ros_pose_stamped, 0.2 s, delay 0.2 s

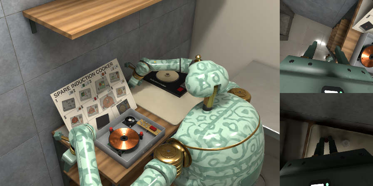R 732 -151 20, 42 24 -87, 47 -88 -2, 15. L 399 456 158, 37 7 -93, 19 -98 1, 59. Base. Camera -297 812 1079, 55 -57 -61, -71 -70 1
right_pose: {position: {x: 0.7323, y: -0.1509, z: 0.0200}, orientation: {x: -0.940, y: -0.231, z: -0.243, w: 0.069}}
right_gripper: {position: 0.0155}
left_pose: {position: {x: 0.3992, y: 0.4557, z: 0.1583}, orientation: {x: -0.977, y: -0.095, z: -0.189, w: 0.016}}
left_gripper: {position: 0.0588}
base: {forward: 0.0000, left: 0.0000, turn_left: 0.000}

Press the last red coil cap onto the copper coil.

right_pose: {position: {x: 0.7327, y: -0.1511, z: 0.0316}, orientation: {x: -0.940, y: -0.231, z: -0.243, w: 0.069}}
right_gripper: {position: 0.0005}
left_pose: {position: {x: 0.3990, y: 0.4555, z: 0.1585}, orientation: {x: -0.977, y: -0.095, z: -0.189, w: 0.016}}
base: {forward: 0.0001, left: -0.0001, turn_left: 0.000}
